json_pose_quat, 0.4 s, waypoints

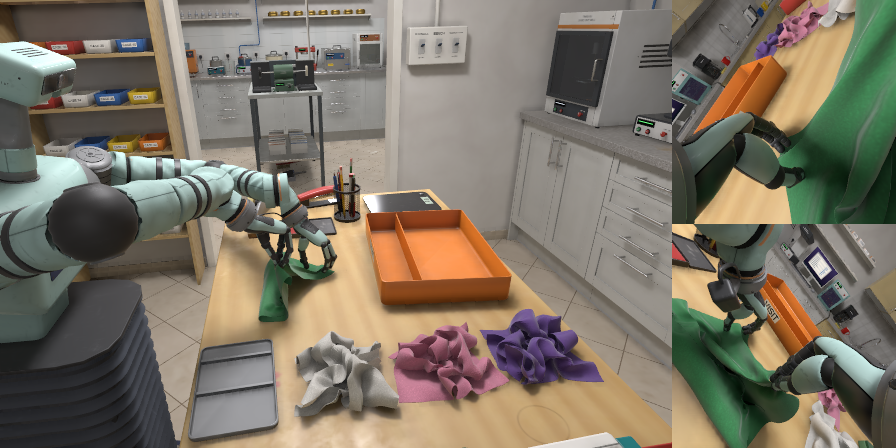R 530 -77 1016, 9 0 -100, 98 18 9, 0, tips 11 36 105, 18 40 105, 3 42 107. L 612 40 926, -3 1 -100, -90 43 3, 32, tips 13 -17 104, 18 -61 105, 4 -62 105. Base. Camera 555 -868 1448, 11 90 -41, 99 -13 -3
{"right": {"position": [0.530, -0.077, 1.016], "rotation": [0.035, 0.641, 0.766, 0.028], "gripper": 0.000, "thumb": [0.011, 0.036, 0.105], "index": [0.018, 0.040, 0.105], "middle": [0.003, 0.042, 0.107]}, "left": {"position": [0.612, 0.040, 0.926], "rotation": [0.008, 0.535, -0.844, -0.014], "gripper": 0.032, "thumb": [0.013, -0.017, 0.104], "index": [0.018, -0.061, 0.105], "middle": [0.004, -0.062, 0.105]}, "base": [0.000, 0.000, 0.000]}

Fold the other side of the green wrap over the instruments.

{"right": {"thumb": [0.016, 0.060, 0.094], "index": [0.015, 0.025, 0.098], "middle": [0.005, 0.031, 0.101]}, "left": {"position": [0.612, 0.040, 0.921], "rotation": [0.008, 0.539, -0.842, -0.014], "gripper": 0.030, "thumb": [0.013, -0.019, 0.104], "index": [0.018, -0.059, 0.105], "middle": [0.004, -0.060, 0.105]}}
